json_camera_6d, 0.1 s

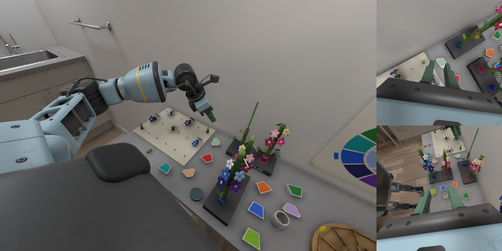R 306 76 204, -54 27 80, 61 -53 59, 42. L 98 -37 595, 52 58 63, 18 64 -74, 25. Base. Head 44 42. Camera 522, 0 -74 -67
{"right": {"position": [0.306, 0.076, 0.204], "rotation": [-0.582, -0.804, -0.123, 0.608, -0.530, 0.591], "gripper": 0.042}, "left": {"position": [0.098, -0.037, 0.595], "rotation": [0.836, -0.500, -0.228, 0.183, 0.645, -0.742], "gripper": 0.025}, "base": [0.000, 0.000, 0.000], "head": [0.774, 0.736]}

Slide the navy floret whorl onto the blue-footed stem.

{"right": {"position": [0.306, 0.076, 0.204], "rotation": [-0.582, -0.804, -0.124, 0.607, -0.531, 0.592], "gripper": 0.042}, "left": {"position": [0.050, -0.045, 0.624], "rotation": [0.818, -0.558, -0.139, 0.302, 0.622, -0.723], "gripper": 0.025}, "base": [0.000, 0.000, 0.000], "head": [0.774, 0.736]}
